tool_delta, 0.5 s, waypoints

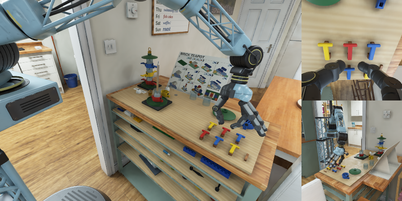R 343 386 513, -9 97 -20, 72 -8 -68, 26, tips 0 -26 175, 30 124 157, 0 23 178, -30 124 157. Camera 471, 0 48 88, 100 -1 0

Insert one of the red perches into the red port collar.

R509493545500500500501t500499500i500501501m500500500r500500500
